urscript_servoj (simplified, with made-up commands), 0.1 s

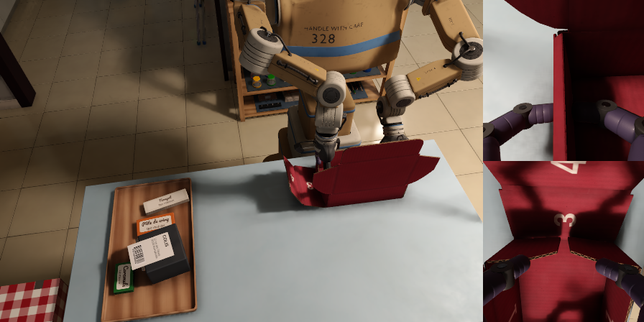R joints 103 6 -116 79 -68 16 -16, 436 -132 82, 1 0 -100, -100 2 -1, 63, tips 0 -41 141, 0 39 141. L joints 79 8 -110 97 -68 -60 -94, 474 101 26, 71 -1 -71, -1 -100 0, 9, tips 0 14 127, 0 -12 127. Torso joints 491. Base. Camera 1178 -392 1054, -65 2 -76, 11 99 -7
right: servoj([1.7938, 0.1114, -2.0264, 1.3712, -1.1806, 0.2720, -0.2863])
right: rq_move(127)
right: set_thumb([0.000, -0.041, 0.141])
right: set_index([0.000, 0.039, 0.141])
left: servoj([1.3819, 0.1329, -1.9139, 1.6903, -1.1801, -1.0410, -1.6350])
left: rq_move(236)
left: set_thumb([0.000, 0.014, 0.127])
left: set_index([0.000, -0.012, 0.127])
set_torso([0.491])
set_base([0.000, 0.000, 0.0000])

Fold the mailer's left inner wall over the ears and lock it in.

right: servoj([1.7768, 0.1054, -2.0366, 1.3560, -1.1718, 0.2705, -0.2937])
right: rq_move(93)
right: set_thumb([0.000, -0.048, 0.142])
right: set_index([0.000, 0.048, 0.142])
left: servoj([1.3668, 0.1304, -1.9478, 1.6642, -1.1064, -1.0431, -1.6839])
left: rq_move(255)
left: set_thumb([0.000, 0.006, 0.123])
left: set_index([0.000, 0.001, 0.122])
set_torso([0.490])
set_base([0.000, 0.000, -0.0004])
